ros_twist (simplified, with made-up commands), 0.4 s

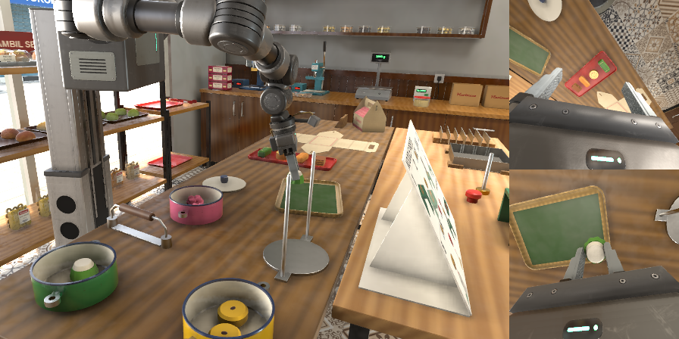R 580 -170 109, 30 -2 -96, -7 -100 0, 35. L 430 260 375, 0 -1 -100, -26 97 -1, 110. Camera 505 -1145 436, -4 95 -31, 100 5 3

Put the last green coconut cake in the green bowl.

right_twist: {linear: {x: -0.133, y: -0.200, z: 0.007}, angular: {x: 0.01, y: -0.01, z: -0.55}}
right_gripper: {position: 0.034}
left_twist: {linear: {x: 0.000, y: 0.000, z: 0.000}, angular: {x: 0.00, y: 0.00, z: 0.00}}
left_gripper: {position: 0.110}
